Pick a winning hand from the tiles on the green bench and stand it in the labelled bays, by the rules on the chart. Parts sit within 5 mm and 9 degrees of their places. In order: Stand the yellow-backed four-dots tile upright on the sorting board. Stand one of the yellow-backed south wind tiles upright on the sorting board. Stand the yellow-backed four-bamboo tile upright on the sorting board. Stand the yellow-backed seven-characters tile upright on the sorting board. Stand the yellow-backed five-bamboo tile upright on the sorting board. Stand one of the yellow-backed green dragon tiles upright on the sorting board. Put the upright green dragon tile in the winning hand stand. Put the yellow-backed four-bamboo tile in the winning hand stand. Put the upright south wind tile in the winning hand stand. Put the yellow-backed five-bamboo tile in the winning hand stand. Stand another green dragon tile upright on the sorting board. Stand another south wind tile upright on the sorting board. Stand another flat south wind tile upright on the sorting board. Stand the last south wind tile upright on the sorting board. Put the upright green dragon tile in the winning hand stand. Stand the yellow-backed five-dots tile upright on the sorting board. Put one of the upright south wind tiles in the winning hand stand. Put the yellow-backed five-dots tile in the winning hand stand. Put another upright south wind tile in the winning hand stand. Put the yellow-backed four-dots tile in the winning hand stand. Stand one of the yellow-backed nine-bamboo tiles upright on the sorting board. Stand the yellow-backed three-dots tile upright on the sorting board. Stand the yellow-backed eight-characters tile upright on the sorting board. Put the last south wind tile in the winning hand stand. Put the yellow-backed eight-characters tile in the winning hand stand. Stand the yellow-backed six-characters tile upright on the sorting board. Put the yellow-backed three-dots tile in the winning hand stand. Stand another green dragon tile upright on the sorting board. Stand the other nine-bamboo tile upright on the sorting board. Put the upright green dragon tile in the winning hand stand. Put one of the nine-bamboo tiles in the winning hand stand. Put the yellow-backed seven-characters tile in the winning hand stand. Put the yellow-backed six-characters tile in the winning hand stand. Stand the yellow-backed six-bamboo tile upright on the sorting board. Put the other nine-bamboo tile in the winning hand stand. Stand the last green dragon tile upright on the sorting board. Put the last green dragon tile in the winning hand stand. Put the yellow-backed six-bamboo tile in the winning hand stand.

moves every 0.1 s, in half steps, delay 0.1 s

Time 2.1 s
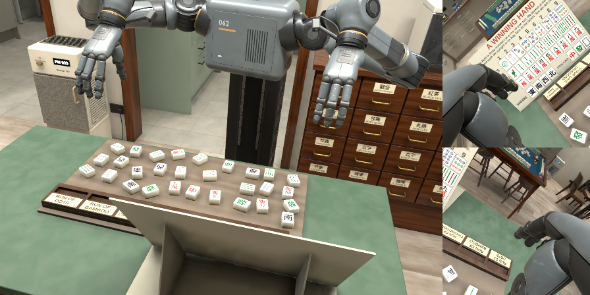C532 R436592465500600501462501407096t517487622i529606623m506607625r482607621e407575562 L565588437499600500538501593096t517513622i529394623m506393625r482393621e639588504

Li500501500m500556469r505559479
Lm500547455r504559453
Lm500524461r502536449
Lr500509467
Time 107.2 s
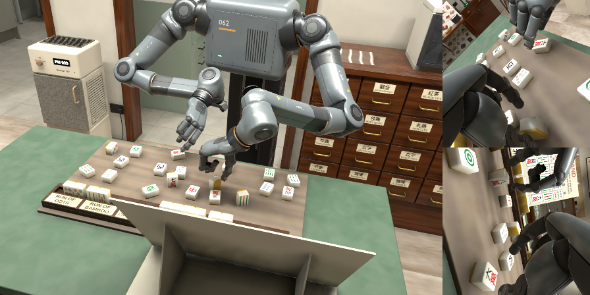C532 R479650493440576476517483403027t516517623i526575625m506544575r487540566e425626572 L503648453496600501591504459021t516480624i526427625m506456575r487460567e596622490

R501508504499498504500
hold
R500500500 L500500500502500500500
hold
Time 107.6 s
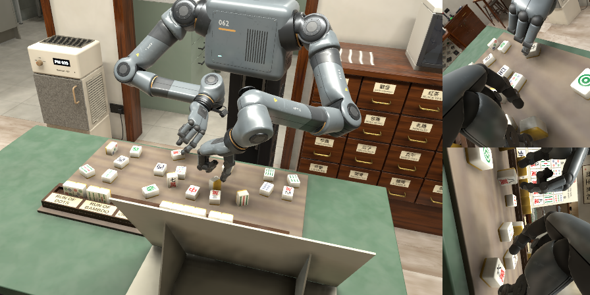C532 R479652494437573473520482404027t516517623i526575625m506544575r487540566e425626573 L503648453497600502586504450021t516480624i526427625m506456575r487460567e593621488

L498500500500500500500
R500502500t501503500i500497500 L500502500t500496499i500502500
R500512502t500508500i499491500 L500514500t500490500i499507500
R498524502t500506500i499494500 L500526498498502498500t500488500i499511500
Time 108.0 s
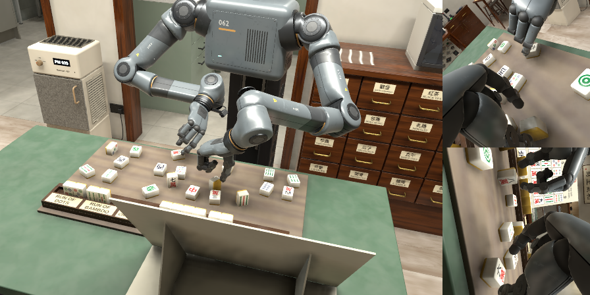C532 R479653494437573473520482404026t517517623i526575625m506544575r487540566e425626573 L503648453497600503586504449021t517479624i526428625m506456575r487460567e593621488

R498526500t500505499i499495499m500500499 L500526498t501499500i500504500
R498520500t501500500i500498500m500500501 L500520498t501496499i500505499m500500499r500500499
R500510500t500503500i499496500 Lt501491497i499509497m500500497r500500497
Rm500500501 L500504502t501486496i499512496
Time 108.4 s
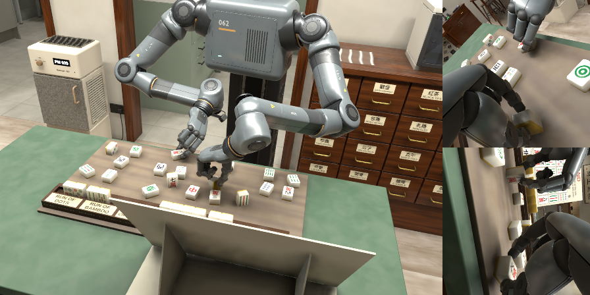C532 R478657494437573473520482404016t517523623i525567625m506544574r487540566e425626574 L503653452498600502586503449009t517472624i525435625m506456574r487460567e593622489

Rt500504500 Lt501488497m500500497r500500497
R500500500t501502500i500497499m500500499 L500498500m500500497r500500497
Rt501507499i499492498m500500497r500500498 L500484500500494500500m500500497r500500497
R500498500t501512497i499487496r500500497 L500468500500486500500m500500497r500500497
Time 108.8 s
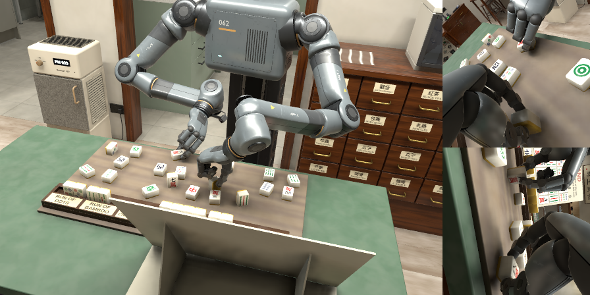C532 R478658494437573473520482404014t517524624i525566625m506544575r487540566e426627574 L503653453498600502586503449005t516469623i525437624m506456571r487460563e593622489

R500478500500502498500m500500497 L498450498500476500500t503489497m500500497r500500497
R500458500503502493500t502514497i499487496m500500497r500500497 L497438497500468500500
R498448498505504487500t502513497m500500497r500500497e494492491 L492444493500464500500m500500497r500499498
R493450495506506480500m500500497e492490493 L490460492500464500500
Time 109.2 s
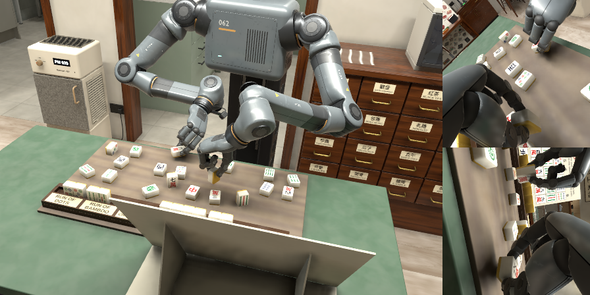C532 R478653494439575475519483403012t516526623i525564625m506544571r487540563e425626574 L503643452497600501593503464005t516469623i525437624m506456567r487460559e595621489

R490468490507508474500m500500497r500500497 L485478489500464500500
R485488489508508472500 L483494487500464500500m500499498r500499499
R483498487510506471500t503513497m500500497r500501497 L479500486500464502500
R481500486510506469500 L476500485498464502500
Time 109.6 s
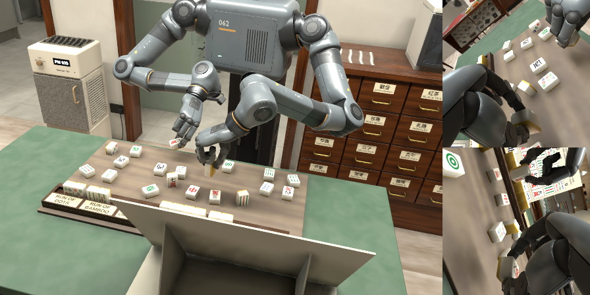C532 R477647492452586482510485402012t515526623i525564625m506544568r487540560e424625575 L500638450497600501600503491006t516469623i525437624m506456564r487459558e595621489

R478498482508504470500m500500497r500501498 L474500483498464500500t503489497r500499499
R475498481508504470500 L471500480500464500500
R471498480507502468500 L468498476500464500500
R470500476507502468500t503513497m500501499r500501499 L464500475498464500500
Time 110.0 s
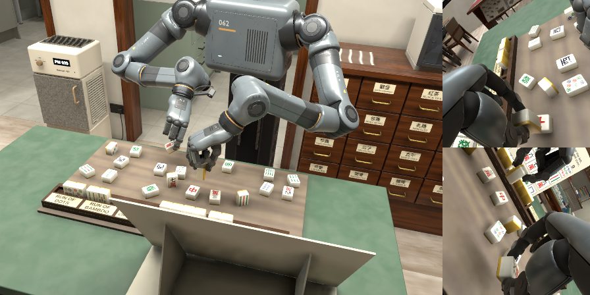C532 R472647489473596490504491400012t516526623i525564625m506544564r487541557e421623579 L494638446497600500598503519006t516469623i525437624m506455563r486457557e592623489

R468500474506500470500e483480516 L462500476498464500500
R465500473506498470500 L462500476500464500500
R463500471507498468500 L462500474500464500500
R463502471507498468500 L462500474498464500500
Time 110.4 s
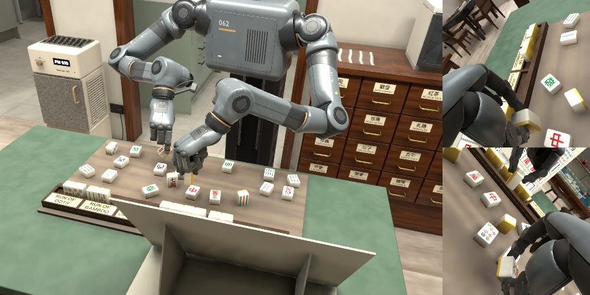C532 R466647483497600496502496400012t516526623i525564625m506545564r486542556e418619583 L486638440497600500589503546006t516469623i525437624m506455563r486457557e584623488

R465502471508496470500 L462500476498464500500
R465502471508494470500 L462500474498464500500
R467500470508492470500 L464500475498464500500
R467502472510492469500 L466500477500464500500
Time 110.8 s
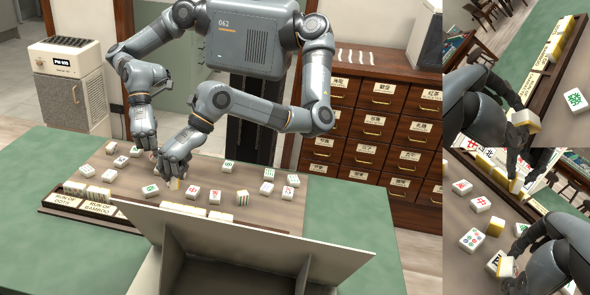C532 R459648477521598503505502400012t516526623i525564625m506545563r486542556e416616583 L477638434497600498573504568006t516469623i525437624m506455563r486457557e573622488

R470502474510492471500 L471500480500464500500
R475502477510490471500 L473500481498464500500
R479502480510488471500 L476500485498464500500
R479504480510488471500 L479500488500464500500e464478496
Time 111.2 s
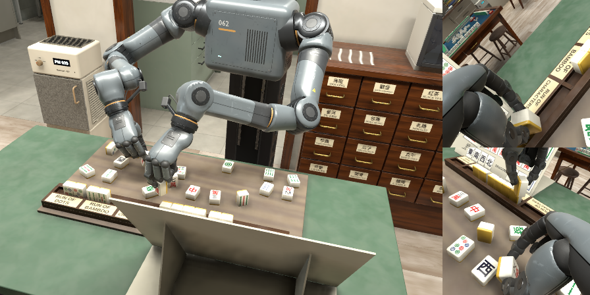C532 R453648471542590513513508401012t516526623i525564625m506545563r486542556e416615577 L470638429497600498551504586006t516469623i525437624m506455563r486457557e563620488

R482508483512488473500 L481506490498464500500e471472490
R484512485513486475500 L485514489498464498500e474474491
R489520486511486477500t504513497 L488528492500466500500e474480495
R492526490510488481500 L490538494500466500500e472490504
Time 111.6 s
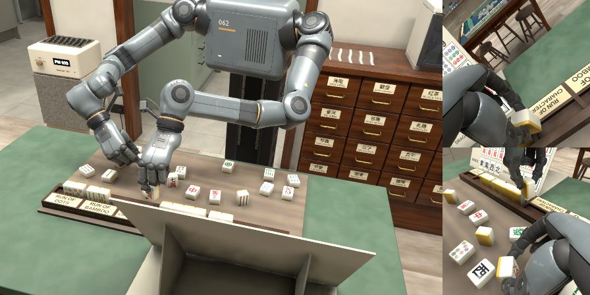C532 R450650468558578525525512404012t516526623i525564625m506545563r486542556e418615568 L466639427498600496526504597006t516469623i525437624m506455563r486457557e555615486

R495520495508492488500 L495532497500470500500
R497512497505496493500 L496520499498476500500
hold
L502502502500496500500
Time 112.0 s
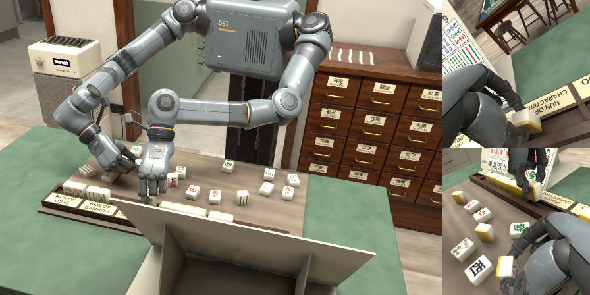C532 R449654466564569534533515407013t517525623i525564625m506545563r486542556e421616561 L465646425499600496503504600006t516469623i525437624m506455563r486457557e549613488

hold
L500500500t504489497
hold
hold
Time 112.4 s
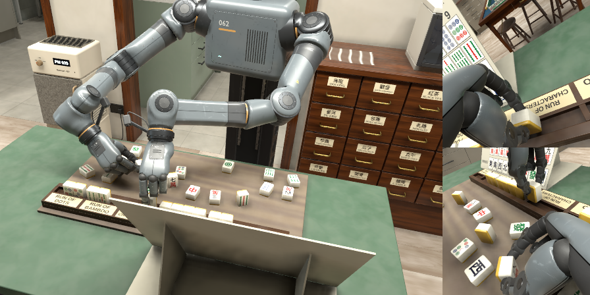C532 R449654466564569534533515407013t517525623i525564625m506545563r486542556e421616560 L465647425499600496501504600006t517469623i525437624m506455563r486457557e549613488

hold
R500506502 L500500502502498500500
R498512502 L503504503502496498500
R498512500502500500500 L503508503502496498500
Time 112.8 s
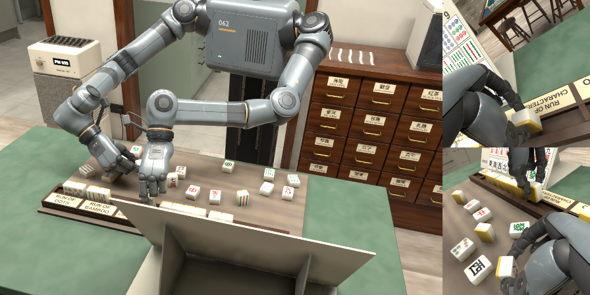C532 R449655466564569534533515407013t517525623i525564625m506545563r486542556e421616561 L465647426499600497501503600006t518469623i525437624m506455563r486457557e548613488

R500508500 L502514502
R500504500 L504516499
R500504500 L504514499
L502508500
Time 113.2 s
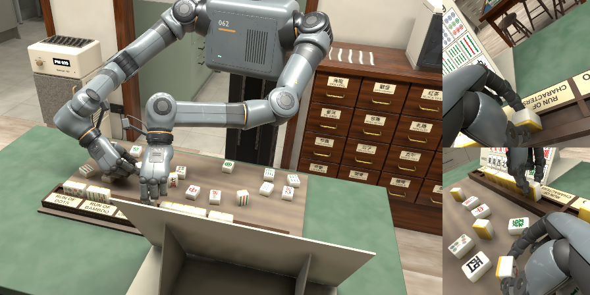C532 R448657467564569535533516407013t517525623i525564625m506545563r486542556e422616560 L465650426500600498499502600006t518469623i525437624m506455563r486457557e548614489

hold
L500500500
hold
Rt501510498i499490497 Lt501492498i499508498
Rt501503499i500497499 L500502500t501497499i500503499
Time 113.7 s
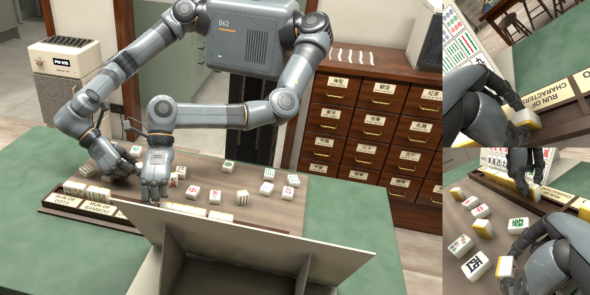C532 R448657466564569534533516407013t517525623i525564625m506545563r486542556e422616560 L466650426500600497499503600006t518469623i525437624m506455563r486457557e548614489

R500504500t500499500i500501500 Lt500501500i500499500
Rt500499500i500501500 Lt500502500i500499500
R500500502t500498500i500502500 L500500500t500502500i500498500
Rt500498500i500502500 Lt500503500i500498500
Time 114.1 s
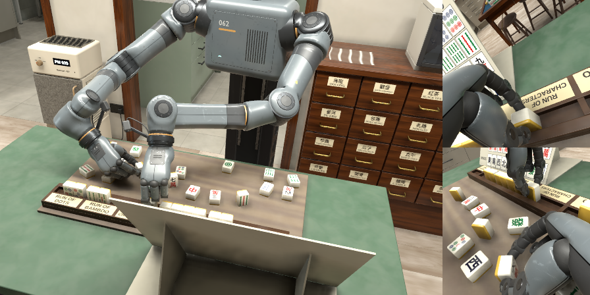C532 R448657467564569535533516407015t517523623i525566625m506545563r486542556e422616560 L466651426500600497499503600009t517471623i525435624m506455563r486457557e548614489

R500494500t500495500i501506500m500500502r500499502 L500496500500502500500t500507500i500494500m500500502r500501502
R502482500500498500500t500497500m500499505r500499505 L500486500500508500500t500512500i501488500m500501506r500501505
R500466500498494500500m500500506r500499505 L500478500500516498500t500515501i502486501m500502507r500502506
R495460505498490500500m500500506r500499506 L499474504497526497500t500511500m500501507r500502506
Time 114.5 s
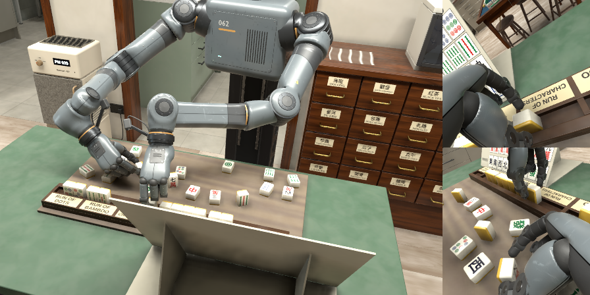C532 R448654467563569535534516407022t517520623i526572625m506544567r487541559e421616560 L465649426500600498503502600022t517480623i526426624m506456567r487458560e549614489

R490462510500486500500m500500506r500499505 L498474509497534495500m500500506r500501505e529490481
R485476518500482502500r500499505 L497484515496536491500e529490481
R478490523498476502500m500499503 L494494522494536489500r500500502e524498489
R470500531498470502500 L492500528493534487500
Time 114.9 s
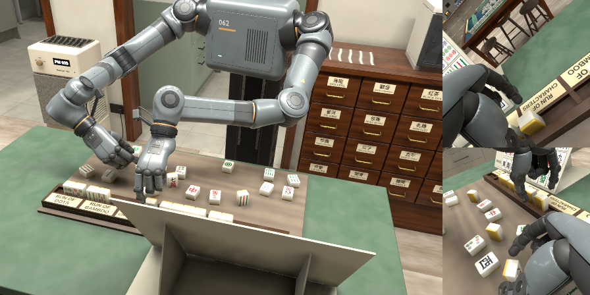C532 R446648470558570542545515412022t517520623i526572625m506544574r487540566e420612558 L465644428505600493528505596034t517488623i527419625m506457574r487460566e554613485

R463500535498466502500 L489500535491532486500r500500501
R460500541498464502500 L490500539486530485500
R458498544498464502500 L489500541484528483500
R457498546498466502500 L489500543482526481500
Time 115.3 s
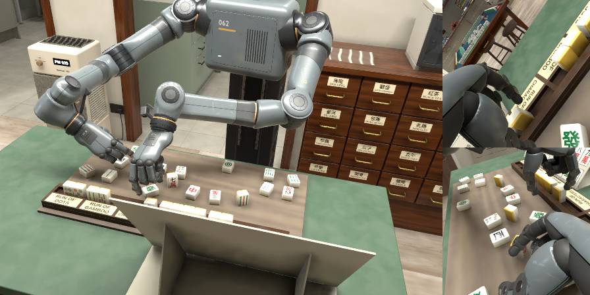C532 R437648478545572554566515426022t517519623i526572625m506544575r487540567e419609555 L463644436513598482551508585034t517488623i527419625m506457574r487460567e557613485

R459498546498466502500e489474494 L487502544479524480500
R464504541498468502500e487470495 L488506539475520481500
R468508533498474500500e489474494 L491514535473516481500
R475516526500480500500e493480495 L494528528471514482500
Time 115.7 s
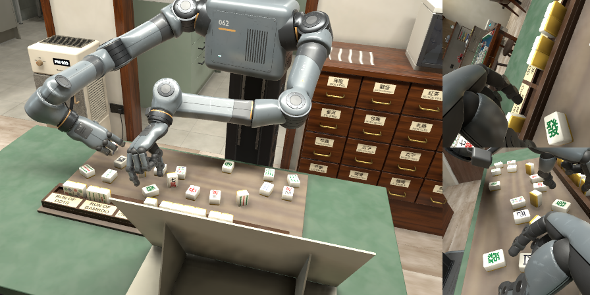C532 R427649488529573562582514444022t517519623i526572625m506544575r487540567e417604554 L461645444523590462567514573034t517488623i527419625m506457574r487460567e557613485

R480520521500484502500e499490494 L495536524471512482500
R487518515500488502500e501496496 L496532517473508481500
R493512508500492500500e499494496 L496520511476506485500e482488500
R497506503 Le489486494
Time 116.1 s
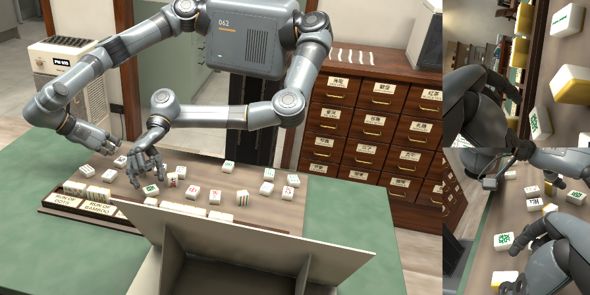C532 R423652492522573564587515453022t517519623i526572625m506544575r487540567e416601553 L460651448531576443574518564034t517488623i527419625m506457574r487460567e554614486

L500502500498500498500
L502500500500500500500
hold
R500502500t500503500i500497500 L500502500t500497501i500503500
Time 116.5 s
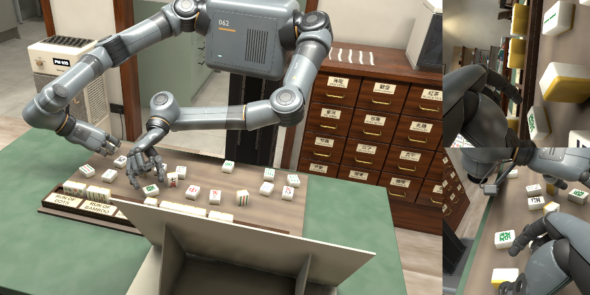C532 R423653493522573565588514454022t517519623i526572625m506544575r487540567e416601553 L460652448532573439575519563034t517488623i527419625m506457574r487460567e553612486

R498514500498498500500t499508500i499492500 L500512500t499491501i499508500
R498528500498496498500t500512500i499489500 L500522502t500499500i500502500
R500528500t500501500i500499500 L500524502t500495499i500505499m500500499r500500499
R500520498t501505499i500495498m500500499r500500499 L500520500t500499500i500503500m500500501r500499500
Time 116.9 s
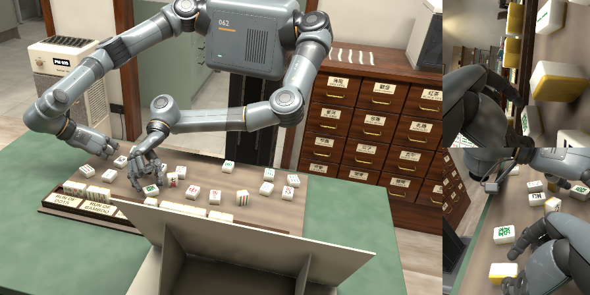C532 R423657493521574564589513456009t517528624i525564625m506544575r487540567e417602552 L460655448532573440575519563027t517484624i526424625m506457574r487460567e553613486

R500512500t500500499i500497500m500500501r500501500 L500510500t500496500i500505500r500500501
Rt500506499i499492499m500500499r500500499 Lt500496500i500504500r500500501
Rt500510498i499489497m500500497r500500497 Lt500496500i500504500
Rt501512497i499488495 L500500500t500499500
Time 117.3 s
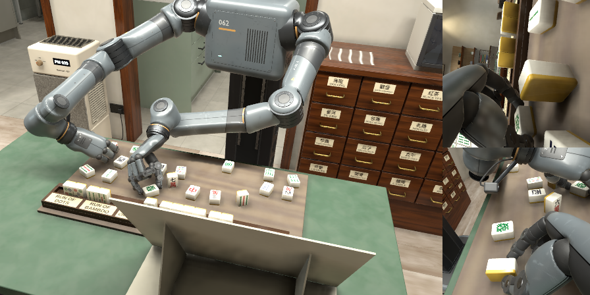C532 R423659493521574564589513456008t517528623i525562625m506544574r487540566e418603551 L460657448532573440575519563022t517481624i526428625m506457575r487460567e553614487

Rt501512497i499488496m500500497r500500497 Lt500494499i499507498m500500498r500500498
R500500500t502512497m500500497r500500497 Lt501489498i499512497m500500497r500500497
R500490500496500501500m500500497 L502488500t501487498i499513497
R500474500490502502500m500500497r500500497 L502472500502500502500t502486497i499513497m500500497r500500497
